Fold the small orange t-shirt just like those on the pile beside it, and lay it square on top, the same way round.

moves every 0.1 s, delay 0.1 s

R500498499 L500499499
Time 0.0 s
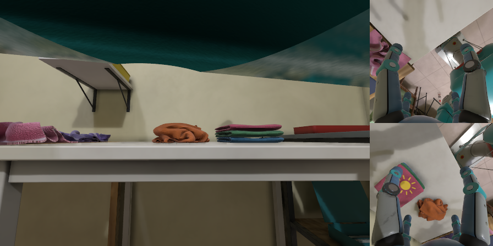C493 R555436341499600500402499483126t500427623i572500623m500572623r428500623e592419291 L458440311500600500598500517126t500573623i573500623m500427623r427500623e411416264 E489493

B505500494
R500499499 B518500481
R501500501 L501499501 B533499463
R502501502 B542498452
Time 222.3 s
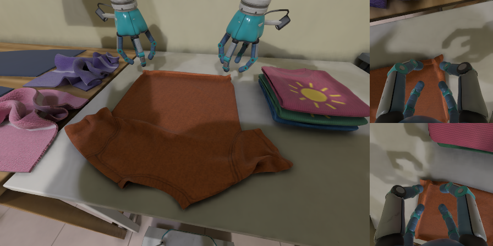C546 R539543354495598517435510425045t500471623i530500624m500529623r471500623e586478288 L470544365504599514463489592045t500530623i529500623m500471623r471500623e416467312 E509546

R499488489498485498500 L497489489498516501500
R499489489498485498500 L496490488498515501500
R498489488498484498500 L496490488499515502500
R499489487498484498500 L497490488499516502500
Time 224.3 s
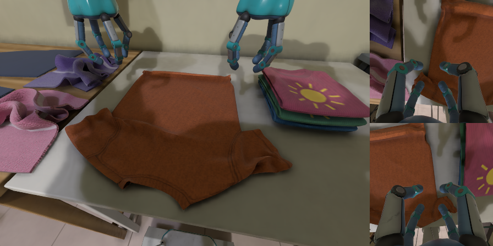C546 R536530325500600500548500412045t500471623i530500624m500529623r471500623e596469286 L461533337500600500575500567045t500530623i529500623m500471623r471500623e399458306 E509546

R501500485500483500500 L495500487500517500500
R501500485500483500500 L495500487500517500500
R502500485500483500500 L494500486500517500500
R503500485500484500500 L494500486499517500500
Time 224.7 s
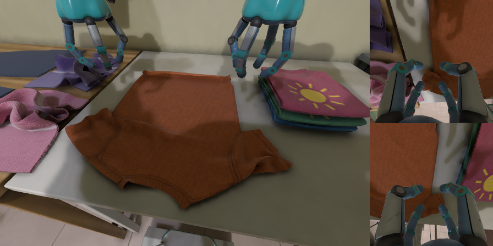C546 R536531319500600500569500428045t500471623i530500624m500529623r471500623e599469285 L459533332500600500589500545045t500530623i529500623m500471623r471500623e395457304 E509546

R503501485500484500500 L494501487499516500500
R504501485500483500500 L494501487500516500500e493495495
R504502484500483500500 L493501486500517500500e494495495
R504502483500483500500 L494501486500517500500e493498495
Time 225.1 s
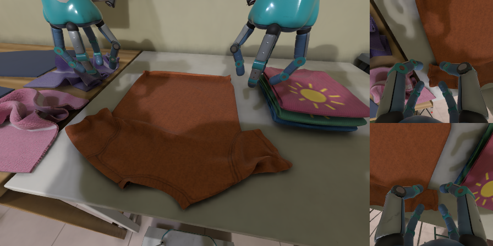C546 R538532313500600500585500448045t500471623i530500624m500529623r471500623e603469283 L456534326500600500598500521045t500530623i529500623m500471623r471500623e392456302 E509546

R504502484500483500500 L493502486500517500500e493500495
R504503484500483500500 L493502487500517500500e490502494
R505504483500484500500 L493503486500516500500e493503495
R506504483500484500500 L493504486500516500500
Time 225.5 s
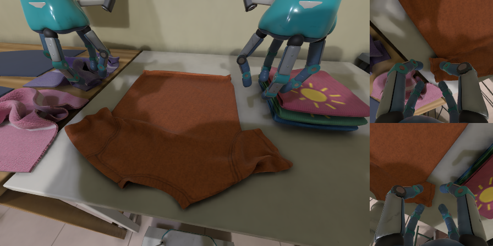C546 R539533306500600500596500471045t500471623i530500624m500529623r471500623e607469281 L453535321500600500600500495045t500530623i529500623m500471623r471500623e388456300 E509546

R506504483499483500500 L493504486499517500500
R505505484500483500500 L493504486500517500500
R505506484500483500500 L492505486500517500500
R506506483500483500500 L492506486500517500500
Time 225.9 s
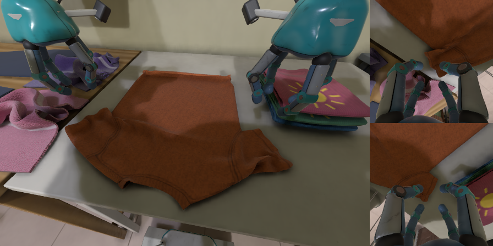C546 R542536299500600500600500497045t500471623i530500624m500529623r471500623e610470279 L450537315500600500595500470045t500530623i529500623m500471623r471500623e384457297 E509546

R505506484500485500500 L493506487500515500500
R503503490500491500500 L496503491500509500500
R501500496
hold
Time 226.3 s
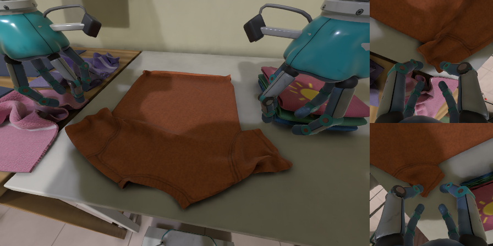C546 R544539293500600500598500518045t500471623i529500624m500529623r471500623e613471277 L447540310500600500587500451045t500530623i529500623m500471623r471500623e382458295 E509546

L500498500500500500500
hold
Lr499500500
Lt500506502i509500502m500494502r490500503
Lt500520504i531500502m500480504r469500503
Lt500531503i554500493m500466502r447500493
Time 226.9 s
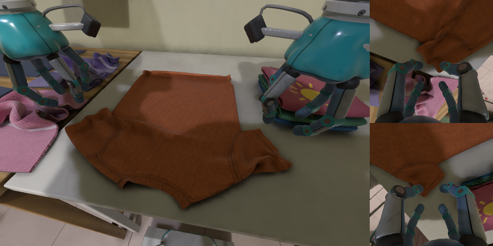C546 R544539293500600500598500518045t500471623i529500624m500529623r471500623e613471277 L447540310500600500587500450047t500531623i531500624m500470624r469500624e382457295 E509546

Lt500535498i551500488m500463498r449500487
Li535500487
Lt500514496i516500491r484500491
Li511500492r490500492
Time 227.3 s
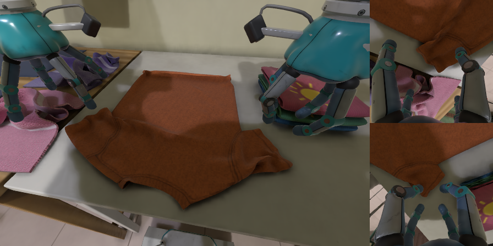C546 R544539293500600500598500518045t500471623i529500624m500529623r471500623e613471277 L447540310500600500587500450122t500568625i585500617m500433625r415500617e382457295 E509546

Lt500502499r493500494
hold
Rt500494502i510500502m500506502r490500502 Lr497500498
Rt500480504i528500503m500520504r469500502
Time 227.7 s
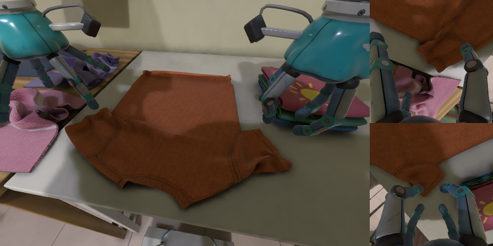C546 R544539293500600500598500518045t500471623i529500624m500529623r471500623e613471277 L447540310500600500587500450126t500573623i596500609m500428624r405500609e382457295 E509546

Rt500468503i551500495m500534502r447500493
Rt500465498i555500485m500537498r449500488
Ri539500483r465500487
Rt500487496i520500487
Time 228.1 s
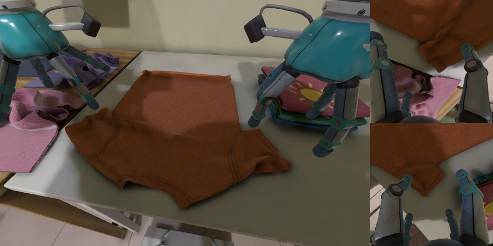C546 R544539293500600500598500518105t500440627i575500623m500559627r425500622e613471277 L447540310500600500587500450126t500573623i596500609m500428624r403500608e382457295 E509546

Rm500505498r492500494
Ri506500495
Rt500499500i503500497r496500497
R500499499t500511501i503500497m500492500r496500496 L500499499t500490501m500508500
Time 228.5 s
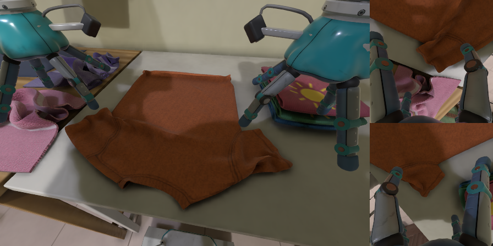C546 R544539293500600500598500518126t500428623i593500611m500572623r408500612e613471277 L447540310500600500587500450126t500573623i596500609m500428624r404500608e382457295 E509546

R500500499t500513500m500488500r497500497 L500500498t500487501m500511500
R500501499t500512500m500489500 L499501498t500488500m500510499
R500501499t500507499m500490499 L499501498t500492499m500509499
R500502498t500506500m500490500 L499502497t500494499m500510499
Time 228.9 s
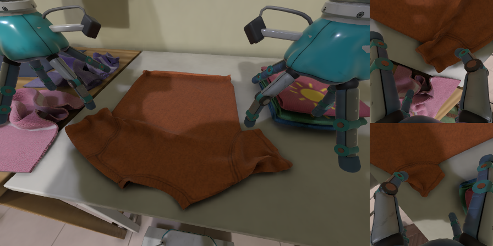C546 R544539293500600500598500517108t500440623i596500609m500561624r407500611e613471277 L447540310500600500587500450109t500561624i596500609m500438624r404500608e382458295 E509546

R500502498t500505500m500489500 L500503497t500495500m500511500
R500503498t500505500m500489500 L500504497t500495500m500512500
R501504498t500506500m500489500 L499504497t500494500m500512500
R501506498t500507500m500489500 L499505497t500493500m500512500
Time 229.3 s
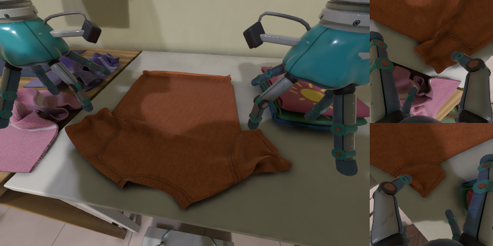C546 R544541292500600500598500517090t500446623i596500608m500549623r407500611e613472277 L447542309500600500587500451090t500554623i596500609m500450623r404500608e382459295 E509546

R500506499t500508500m500488500 L499506497t500492500m500512500
R499507499t500508500m500488500 L499507498t500492500m500512500
R500507499t500507500m500488500 L499508498t500493500m500512500
R500508499t500511500m500492500 L500508498t500489500m500510500
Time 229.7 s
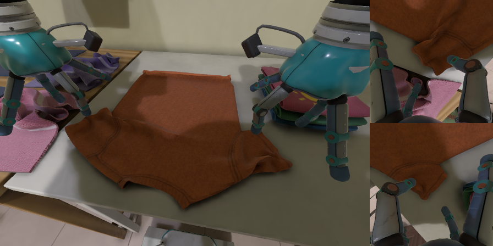C546 R544544292500600500598500517068t500455623i596500608m500536624r407500611e613475277 L446545308500600500587500450067t500545623i596500609m500464623r404500608e382461295 E509546

R500508498t500512500m500494500 L500508499t500488500m500505500
R500509498t500512500m500496500 L499508499t500488500m500504500
R500509499t500503499m500494498 L499509499t500498500m500505499e504503503
R500510499t500509497i497500503m500484494r499500499 L500510499t500492498i499500501m500515495r502500502e503503503
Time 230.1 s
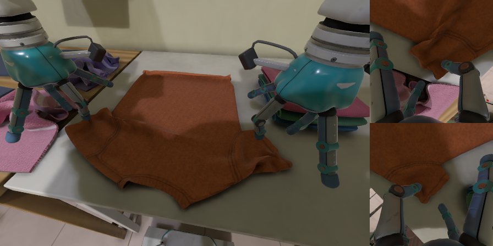C546 R544548292500600500598500517046t500468623i596500608m500528624r407500611e613477277 L446550308500600500587500451046t500532623i596500609m500473623r404500608e382463296 E509546

R500511499t500503499i500500501m500496499r497500497 L500510500t500498499i500500499m500502499r501500500
R499510499t500510497i497500502m500490496r499500499 L499510499t500490497i499500501m500510496r501500501
R499510499t500499502i501500499m500508503r496500497 L499510499t500499501i501500499m500493502r498500498
R500509499t500499502i502500498r498500498 L499509499i503500498
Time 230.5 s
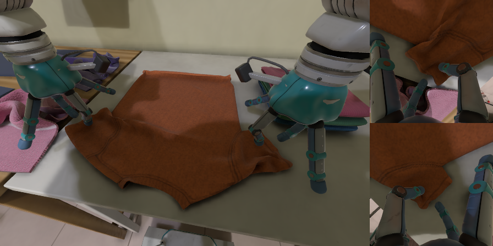C546 R544553291500600500598500517030t500475621i595500610m500518621r407500612e612480277 L446554308500600500587500451032t500526622i594500610m500481621r406500611e383465297 E509546

R501508499i503500497r497500497 L499508499i502500498m500492503r498500498
R500506500i503500497m500504501r498500498 L499505500r498500498
Ri503500497 L500502500
hold
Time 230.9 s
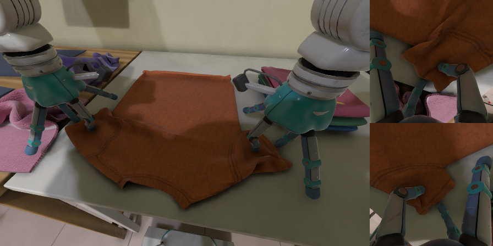C546 R544557292500600500598500517038t500474623i593500611m500525623r405500609e611483276 L446558308500600500587500451038t500526623i596500609m500475623r406500610e384468297 E509546

hold
hold
Rt500506500i503500497m500495500 Lt500495500m500505500r498500498
hold
Rt500506500m500495500 Lm500505500
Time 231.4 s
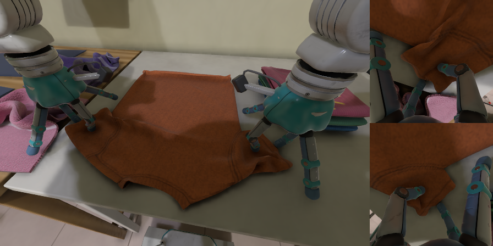C546 R544558292500600500598500517034t500477624i593500611m500524623r404500609e611483276 L446559308501600500587500451034t500524623i596500608m500476623r406500610e384468297 E509546

Rt500506500m500495500 Lt500495500m500505500
R500500499t500506500m500495500 Lm500505500
Rt500506500m500495500 L500500499t500495500m500505500
R500501499t500506500m500495500 L500501499t500495500m500506500
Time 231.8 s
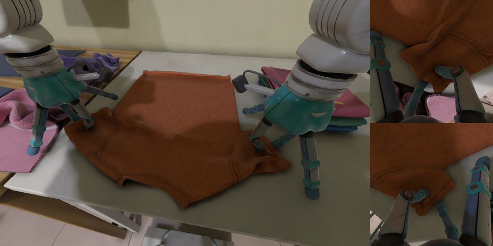C546 R544558291500600500598500517021t500484624i593500612m500518623r404500609e611483276 L446559308501600500587500451023t500518623i596500608m500482623r406500611e384468297 E509546

R500501499t500506500m500495500 L499501499t500495500m500506500
R500501500t500506500m500494500 L499501499t500496501m500506500
R500501500t500506500m500494500 Lt500496501m500506500
Rt500506500m500494500 Lt500496500m500506499
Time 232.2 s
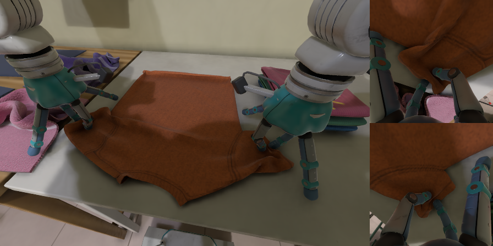C546 R544558292500600500598500517008t500492623i593500612m500513624r404500609e611484276 L446559308501600500587499451010t500512623i596500608m500488624r406500611e384468298 E509546

R500501499t500505500m500494500 L499502500t500495500m500506499
Rt500505500m500493499 Lt500495500m500506499
Rt500500499m500492499 L499501500t500501501m500506500
Rt500504498m500493497 Lt500502500m500508501
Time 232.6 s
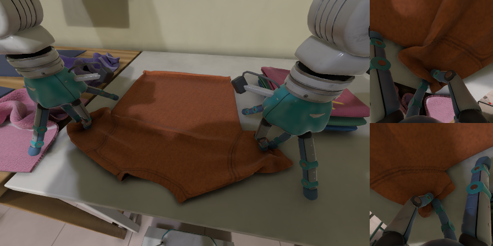C546 R544558292500600500598500517001t500496624i593500612m500510625r404500609e611484277 L446559308501600500587499450003t500507623i596500608m500491624r406500611e384468298 E509546

Rt500509495i502500498m500487493r502500502 L499501500t500497498m500507497
R500501499t500512494i498500501m500484490r505500504 Lt500491496i497500502m500510493r499500499
Rt500512494i496500503 Lt500487494i495500504m500513489r503500502
Ri496500503r505500504 L500501499i495500504r505500504
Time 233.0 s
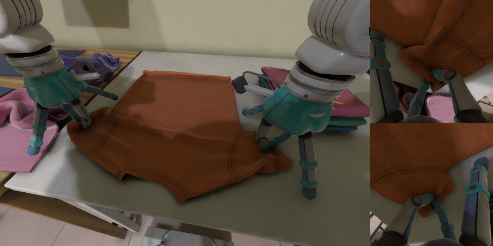C546 R544558292500600500598500517000t500496624i590500614m500509625r407500611e611484276 L446559308501600500587500451002t500508623i594500610m500493625r406500611e384468298 E509546

Ri497500502r505500504 L499500499i495500504m500515491r506500504
Rr505500504 Li495500504r504500503
Rr506500504 L499501499i494500504
Ri501500499r506500504 Li494500504
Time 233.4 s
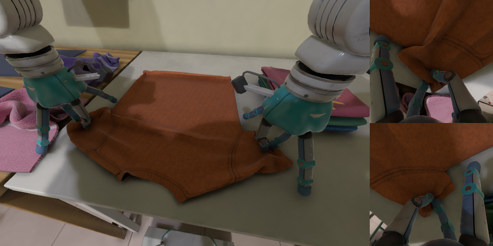C546 R544558292500600500598500517000t500496624i583500619m500510625r412500615e611484276 L446559308501600500587500451002t500507623i589500614m500492625r415500618e384468298 E509546

Rr506500504 Li494500504
Rr506500503 Li494500503r501500500
Rr504500502 Li494500503
Li494500503
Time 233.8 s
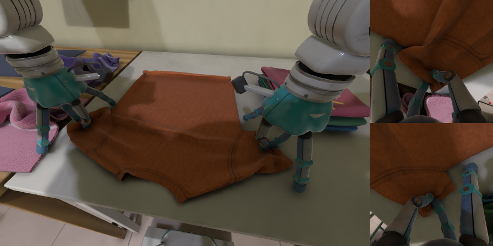C546 R544558292500600500598500517000t500496624i581500620m500510625r420500620e611484276 L446559308501600500587500451002t500507623i582500619m500492625r416500618e384468298 E509546

Rr503500501 Li495500502
Li496500502
Rr503500501
Rr502500501
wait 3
